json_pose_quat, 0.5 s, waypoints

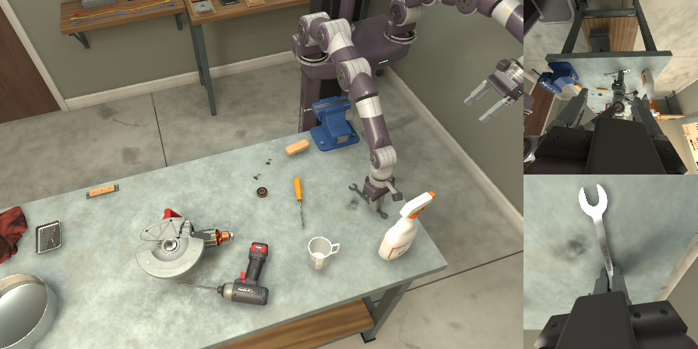R 635 -188 915, 13 4 -99, -27 96 0, 10. L 587 113 1210, -3 -58 -81, 97 -20 11, 80. Base. Camera 1207 -751 2007, -60 17 -78, 32 95 -3
{"right": {"position": [0.635, -0.188, 0.915], "rotation": [0.066, -0.138, 0.988, 0.009], "gripper": 0.010}, "left": {"position": [0.587, 0.113, 1.210], "rotation": [0.232, 0.748, 0.588, -0.203], "gripper": 0.080}, "base": [0.000, 0.000, 0.000]}

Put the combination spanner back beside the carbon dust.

{"right": {"position": [0.636, -0.188, 0.916], "gripper": 0.028}}
